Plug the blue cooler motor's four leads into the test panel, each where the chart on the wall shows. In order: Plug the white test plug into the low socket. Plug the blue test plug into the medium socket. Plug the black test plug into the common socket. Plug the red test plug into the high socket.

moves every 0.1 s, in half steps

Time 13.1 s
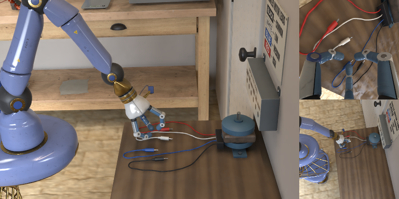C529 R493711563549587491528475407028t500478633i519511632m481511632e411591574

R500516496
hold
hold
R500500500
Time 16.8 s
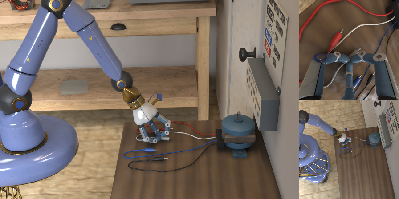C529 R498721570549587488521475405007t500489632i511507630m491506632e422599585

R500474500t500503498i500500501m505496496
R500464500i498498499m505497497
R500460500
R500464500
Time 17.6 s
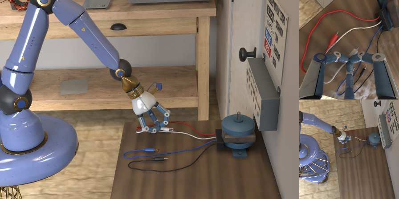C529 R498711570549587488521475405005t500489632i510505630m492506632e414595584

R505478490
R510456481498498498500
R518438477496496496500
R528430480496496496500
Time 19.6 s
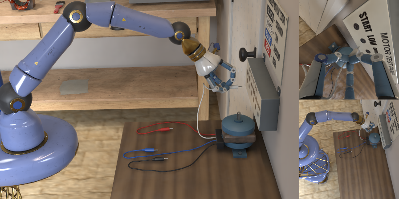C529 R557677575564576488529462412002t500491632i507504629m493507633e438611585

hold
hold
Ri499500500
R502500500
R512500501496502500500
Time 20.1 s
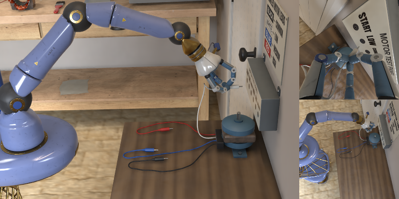C529 R558677575564576488529462412002t500491633i507504630m493507633e438611585

R518502503494504502500
R514502505
hold
hold
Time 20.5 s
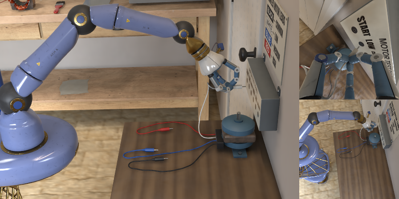C529 R560677575563576485527459413002t500491633i507504630m493507633e440614587

R500498500
hold
hold
R504496502498500502500
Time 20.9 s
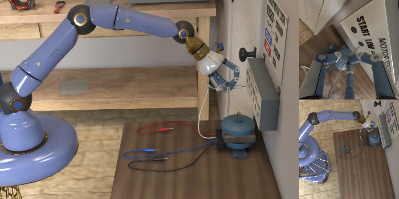C529 R560677575563576484527459413002t500491633i507504630m493507633e440614587

R510494505498500504500
R512496503
R510500497
R508504495
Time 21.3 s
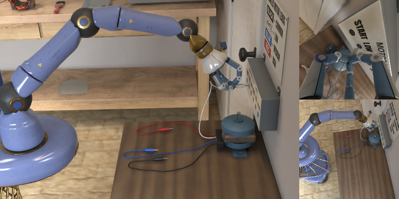C529 R562677575562577484528459413002t500491633i507504630m493507633e442617587

R508504495
R506502496
hold
hold
Rt500508494i495497496m510492491
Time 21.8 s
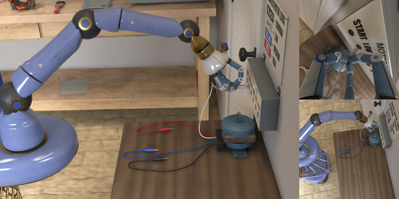C529 R564677575562577484528459413002t500491633i507504630m493507633e444618586

R502500500t500513490i489494490m517488484
R506500500t500518485i483490484m522485476
R508500499t500516487i485492487m521485479
R510500499t500518485i484491485m523484476
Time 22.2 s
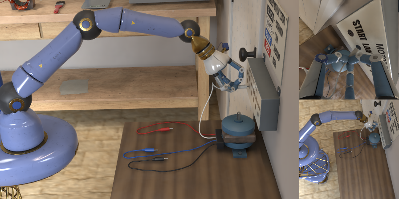C529 R564677575562577484528459413001t500491632i505503628m493507633e444618586

R512500499i483491484m523484474
R512502499t500519485m524483474
R514500499
R516500497
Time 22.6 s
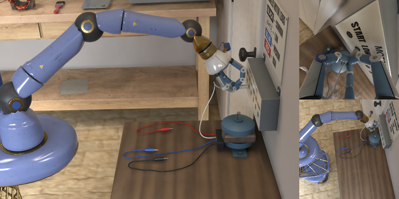C529 R565677575562577484528459413000t500491632i505503628m493507633e446620586

R516502497
R516502497500500500500
R514500497
hold
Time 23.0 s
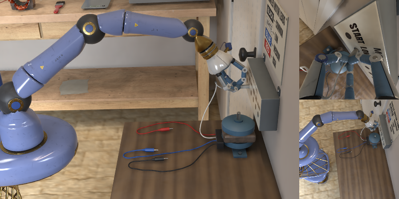C529 R566677575561577484528459413000t500491632i505503628m493507634e447622585

hold
R510502497
R506502498t500512490i490494491m517488483
R502500498t500498497i503502500m501497494
R498498498t500488501i513508504m489503499
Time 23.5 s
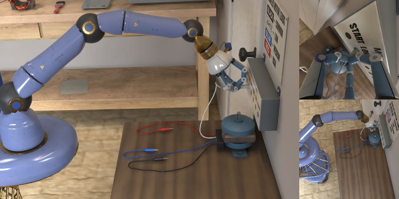C529 R566677575562577484528459413001t500490632i506502628m493506633e446621585

R490496499t500486501i513509504m487505499
R482492501t500486502i511507504m487506501
R480484500t500495500i506504502m494504501
R476478500t500500499i503501501m498501501
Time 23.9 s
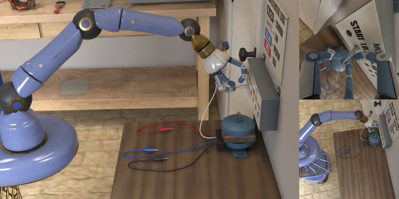C529 R564676574562577484528459413029t500476633i518511632m480511632e443617586

R464476501
R452476500m501500500
R438478495502502502500t500501500
R427482488502502504500
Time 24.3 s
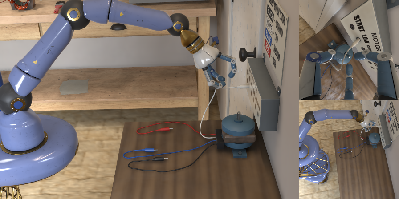C529 R554671574562577484528460413029t500478632i519511633m481511633e434608586

R416494477502500504500
R408506467504500506500
R409520461505500508500
R413528455505500508500
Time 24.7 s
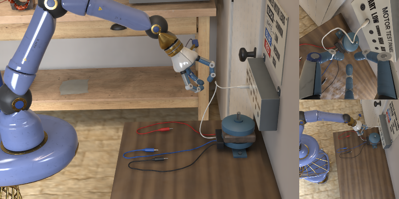C529 R535672568560579486529463412028t500478632i519511633m481512632e419596582

R418536451504500506500
R420540447504500506500
R422544450503500508500
R424548452505500508500
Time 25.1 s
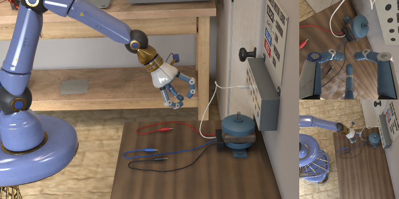C529 R519679559557581489531466411028t500478632i519511633m481512632e410590573

R423552456505500506500
R423556460504500506500
R424560468504500506500
R428564472505500506500
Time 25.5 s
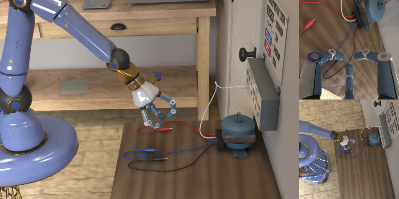C529 R502690550554584491532470410028t500478632i519511633m481512632e404588566

R434566479505500506500
R437566485504498506500
R448560492
R458552495502500502500
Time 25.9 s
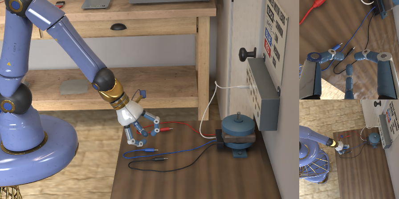C529 R487706546551586494534474410028t500478632i519511633m481512632e404588558

R468542497
R476528500
R488514501
hold
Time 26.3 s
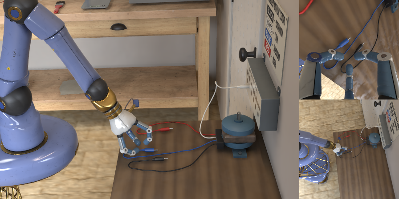C529 R481713546550586495534475409028t500478632i519511633m481512632e406590549

hold
hold
R507506515
R514516529
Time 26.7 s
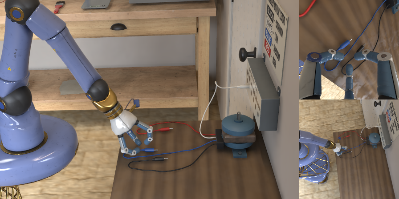C529 R482714548550586495534475409028t500478632i519511633m481512632e407590549

R515528535500500502500e541512513
R512536531
R507534519
R504526506
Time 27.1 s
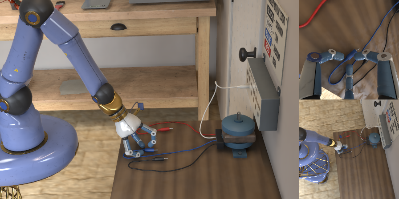C529 R484721553549587495534475409028t500478632i519511633m481512632e416593549

R500514500
hold
Rt500499501m499499501
hold
Rt500501501i497499500m500498501
Rt500504501i496498500m502497501
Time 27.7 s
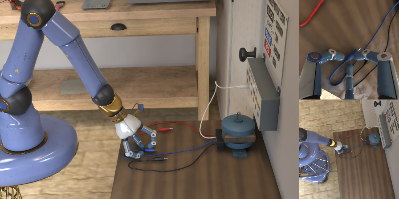C529 R484721553549587495534475409027t500479632i519511633m482512632e417594549

R502506500i496498500m503497501
Rt500504500i496497500
Rt500504500i496498500m503496500
Ri496498500m503496500
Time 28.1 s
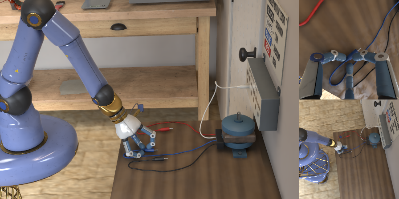C529 R484722553549587495534475409018t500484632i515508633m485510632e417594549

Rt500504500i495498500m503496500
Rt500504500m503497500
Rt500504500m503497500
Rt500499500i499500500m503497500
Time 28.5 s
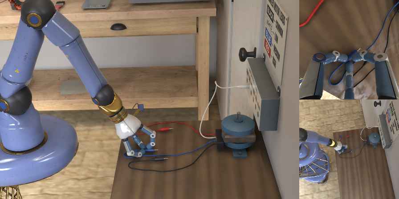C529 R484721553550587495534475409012t500487633i514508633m489508632e417594548

Rm503497501
R500506500m504497500
Rt500499500i500500501m504497500
Rt500501500i499500500m501499499
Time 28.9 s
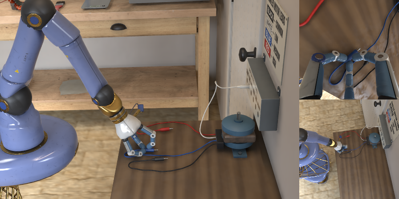C529 R484722553550587495534475409012t500486633i515508632m492506633e417594548

Rt500503498i496498498m503497497
Rt500504498i494498497m504497496
hold
hold
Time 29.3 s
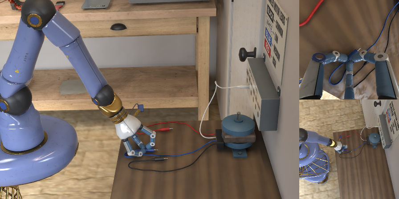C529 R484722553550587495534475409009t500487632i513507631m492506632e417594548

hold
hold
Rt500503498
Rt500504498i497498500m505496496
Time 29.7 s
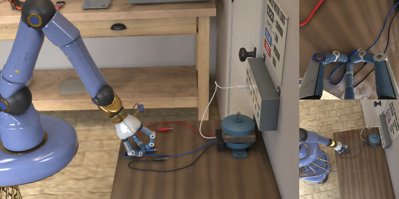C529 R484722553550587495534475409008t500487632i511507629m492506632e417594548

Rm505495496
R502500500t500505497i496498499m506495495
R502496500i496498499
R502488502m507495495
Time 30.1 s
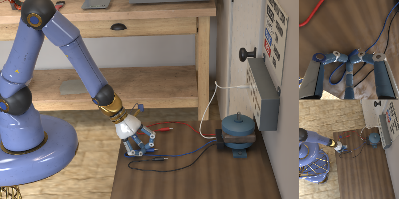C529 R484721553550587495534475409006t500488632i509506629m493506632e417594549

R500480502t500504498i498499500m506495496
R498470500i500500501m505496496
R500462498i500500501
R500460500m505495496
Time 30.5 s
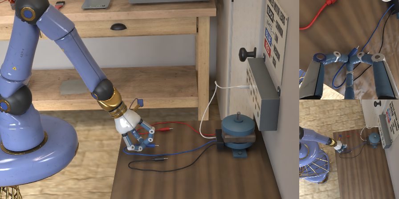C529 R484715553550587495534475409004t500489632i508505629m493506632e411591553

R500466502
R500480500
hold
hold
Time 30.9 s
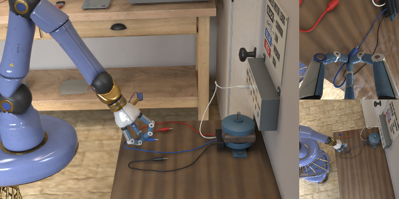C529 R484711553550587495534475409004t500489632i508505629m494506633e407589558

R500500500
hold
hold
R506484498
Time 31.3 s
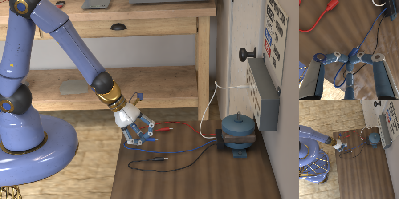C529 R484711553549587495534475409004t500489632i508505629m494506633e407589558

R510468497
R514458497
R519448493496500498500
R521440490494502498500
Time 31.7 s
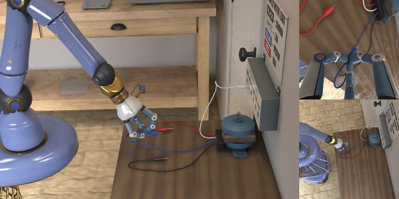C529 R488702552550586494534474410004t500489632i508505629m494506633e402587567

R529428488492504497500
R537416483492504495500t500504498i498499500m506494495
R548410480491504493500t500505497i498499499m507494494
R554412478491504493500i497498499
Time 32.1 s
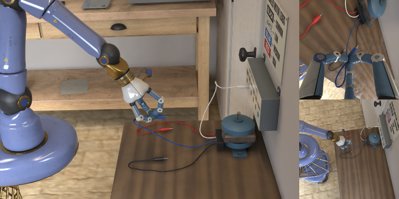C529 R496684549553584489531468410003t500489632i508505629m494506633e396586570

R562418479490504495500
R570424476490502495500t500505498i499499500m506494495
R580436474491502493500t500504498
R588450473493502491500
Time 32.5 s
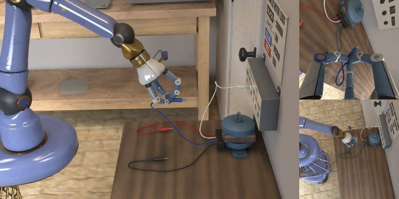C529 R510668544556581482528461412002t500489632i508504629m494506633e402588575

R595466470493502491500t500505497i498499499m507493494
R599484468491502491500i497499498m508493493
R601498468491502491500t500506496
R601508468493504491500
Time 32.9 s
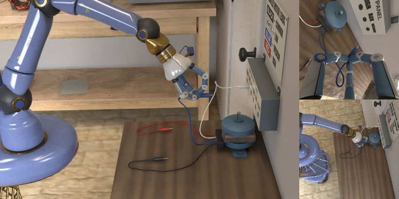C529 R532663537559577476525455414002t500489632i507504629m494506633e420596579

R597518470495502494500t500506497
R594528474
R580538478498500496500
R561546485
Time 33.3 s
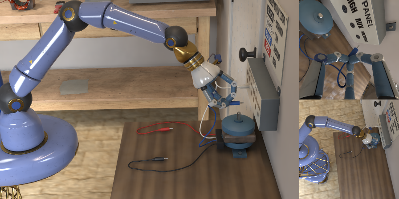C529 R551669531560576473523452415002t500490633i507504629m494506633e438609577

R541544493
R526538496
R512526497
R504510500t500504497i499500500m506494495
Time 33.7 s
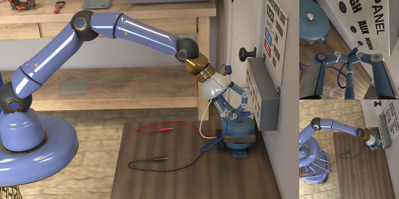C529 R558677530560575473522452415002t500490633i507504629m494506634e445615575

hold
hold
hold
hold
R502496500500500502500
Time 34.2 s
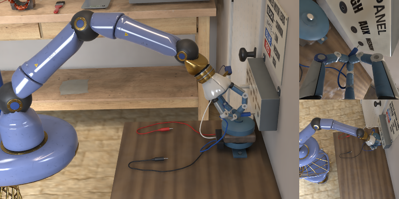C529 R558677530561575473522452415002t500490633i508504630m494506634e445615575

R504494500
R508498499502500502500
R508502497
R510504495
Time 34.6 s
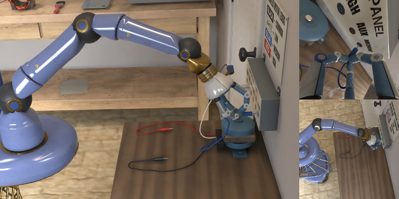C529 R559677530559576474523453415002t500490633i507504630m494506634e446617574

R508504495
R506502496
hold
hold
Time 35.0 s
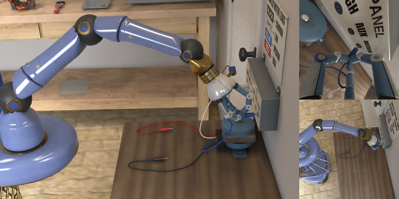C529 R561678529560576474523453415002t500490633i507504629m494506634e447618573

Rt500505497i497499499m508493494
Rt500509493i492496494m513490488
R504498500t500513490i487493490m518487482
R506498498t500514490
R510500499t500515489i487494489m519486480
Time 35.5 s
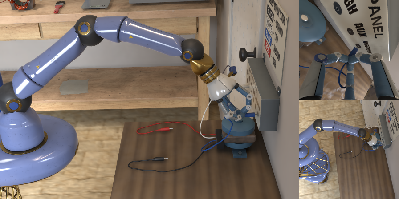C529 R561677529559576474523453415001t500490632i506502629m494507634e448619573

R512500501t500516487i485493487m521485477
R512500501t500518486i483492485m523483475
R512500499t500518485i482491484m524483473
R516500499
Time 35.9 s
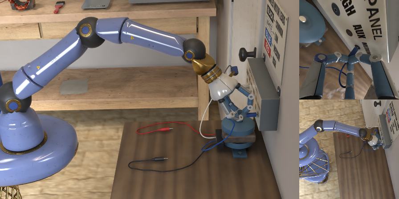C529 R562678529559576474523453415000t500491632i506502628m494507634e449620573

R518500499t500519485
R520500500
R520500500
R514502497
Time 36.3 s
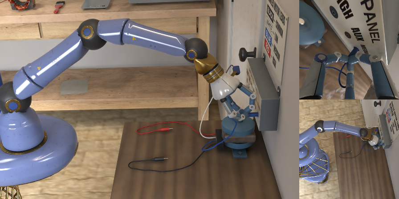C529 R563677529559576474523453415000t500491632i506502628m494507634e450622572

hold
hold
R510502499t500516487i485493486m522484476
R506502498t500505494i495499495m509492488
R502500498t500493499i508506502m493501496
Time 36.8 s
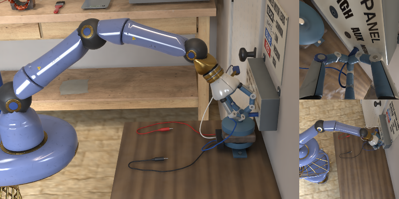C529 R564677529559576474523453415001t500490632i506502628m494506633e450621572

R498500498t500488501i513509504m487505499
R490496499t500487502m487505501
R484490501i511507505
R478484502t500497500i505503502
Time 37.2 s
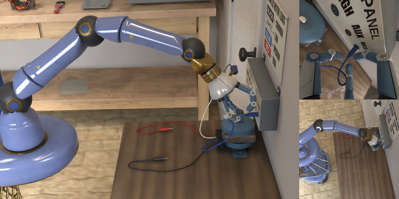C529 R561676529560576474523453415028t500477633i519511632m482511633e448619573

R474478502i502501501
R464476501t500501500e471470516
R452476502i499500500
R432476502502498502500
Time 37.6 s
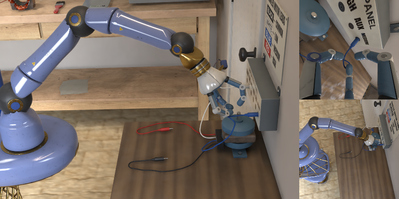C529 R552671530560576474523453415029t500478633i520511633m481511633e441612576

R416482501504494504500
R404502500507492507500
R400522500509490509500
R404542500509490509500
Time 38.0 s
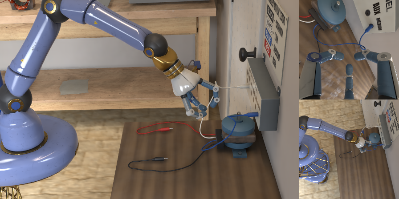C529 R532673530559579482530458414028t500478633i519511633m481511633e425598573

R408556501509490509500
R414564499509490509500
R418568499509490509500
R420574500509490509500
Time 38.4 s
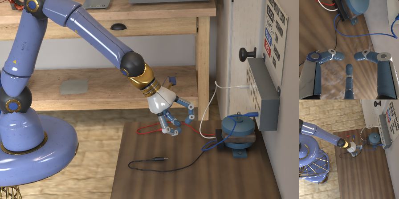C529 R513687530555583491538465414028t500478633i519511633m481511633e415592565

R424576500509488509500
R428576498509490507500
R434574499509490507500
R444568499
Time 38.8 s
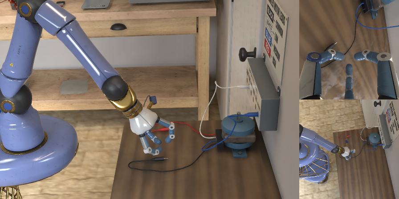C529 R498704530552586500546473415028t500478633i519511633m481511633e413591556

R454558500504496504500
R466544499
R476532500
R486518499
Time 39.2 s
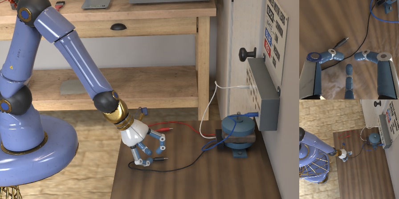C529 R491712531550586502547474416028t500478633i519511633m481511633e414593550

hold
hold
hold
R503508518500498500500
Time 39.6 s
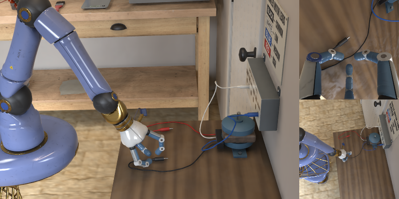C529 R490713530550587502547474416028t500478633i519511633m481511633e414593550

R507518535
R509528539500498500500
R507536535
R504536522
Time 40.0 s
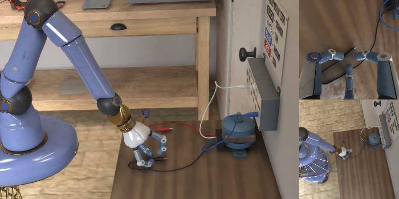C529 R492720539550587503549475416028t500478633i519511633m481511633e419595550

R501528510
R500514502
hold
Rm499499500
